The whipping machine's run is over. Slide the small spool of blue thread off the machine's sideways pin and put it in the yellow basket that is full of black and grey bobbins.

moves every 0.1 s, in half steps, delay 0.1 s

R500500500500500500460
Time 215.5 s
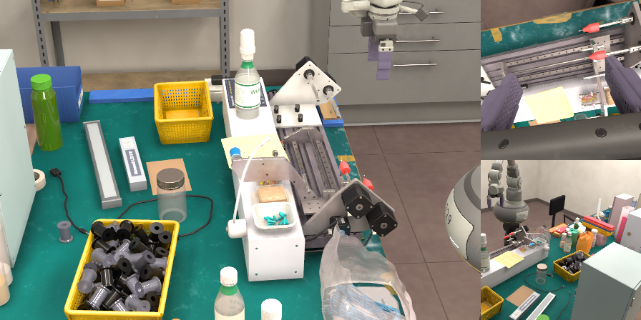C531 R574701682500600500505500400094e616592629

R489502498496504501460
R475506497492510502460
R452516496484520503500
R431524492478528505460
R417532493475534505472
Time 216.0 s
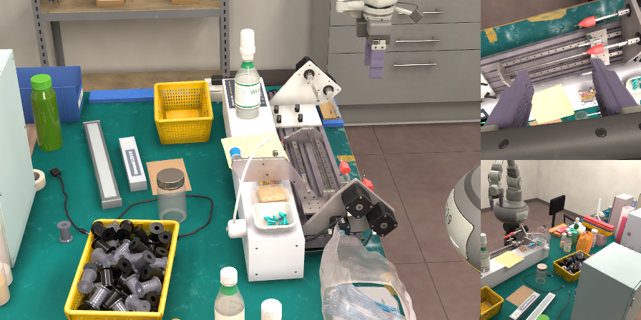C531 R570702682499600495499495400055e615593631

R408536491471538506500
R406540491471538506500
R406542491469538507500
R408544491469538507500
R408544491469540507500
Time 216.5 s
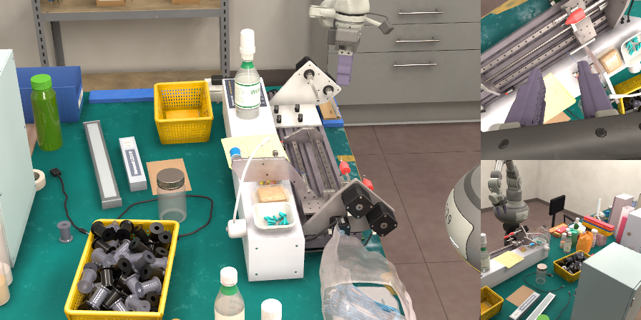C531 R553709680492597477475476406038e605603642

R408544491471540506500
R409546493471540506500
R409548493471540506500
R410548492469540507500
R410550492469540509500
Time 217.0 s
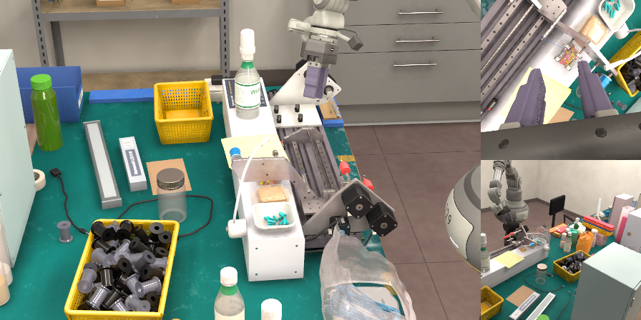C531 R535718679481590461453457423038e596616652

R410550490471540508500
R412550490471540508500
R412550490471540506500
R412552490469540507500
R414554488469540507500
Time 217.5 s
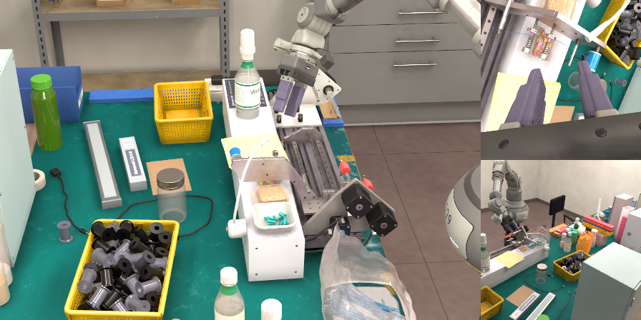C531 R518728677466580451438441448038e590630660

R413554486471540508500
R415554485471540508500
R423552482473538508500
R433548481475534505500
R445542481478530505500
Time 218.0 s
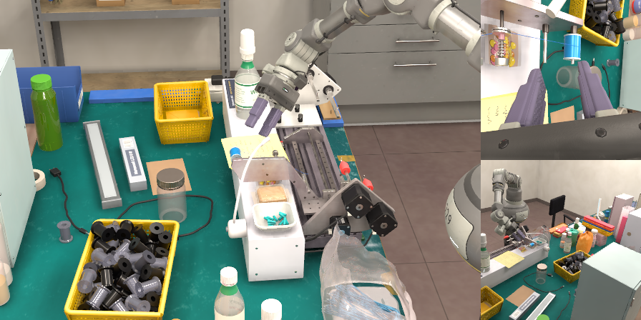C531 R501738675450568446431431478038e585646664

R458532484482524504500
R473522487
R486510493495510503500
hold
hold
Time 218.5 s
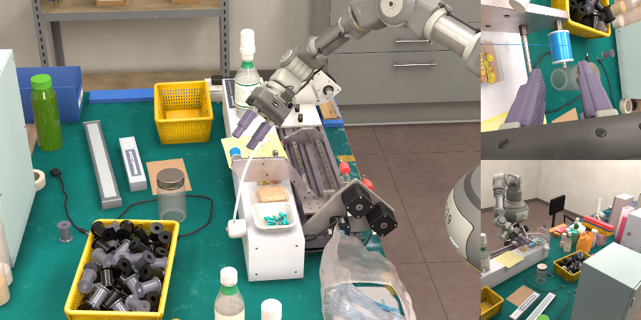C531 R494744672441562447431428493038e583654666

R500500500
hold
hold
R494504489
R484514471
R474520456
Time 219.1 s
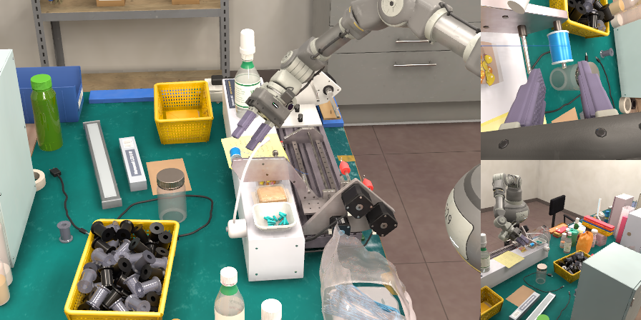C531 R494744671441561448431428494038e583654666

R472524453
R473522461
R479520470
R486514481
hold
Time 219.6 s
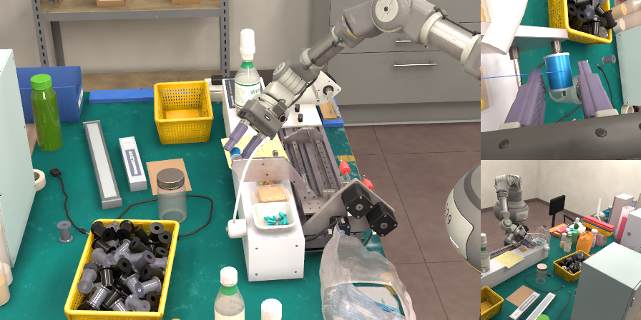C531 R489749664441561447431428494038e579657664

hold
hold
R500500498500500500484
hold
hold
hold
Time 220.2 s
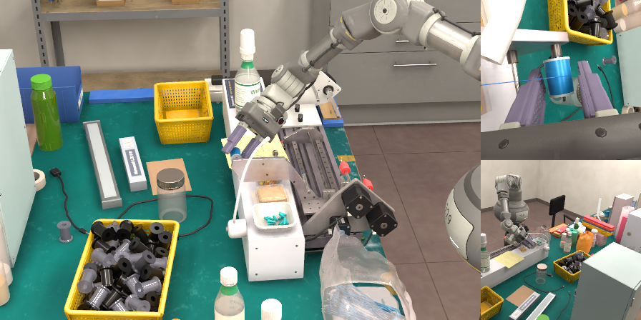C531 R488749663441561448431428494030e579657663

hold
R501498506
R501498516
R500498529
R498500539
R495500546
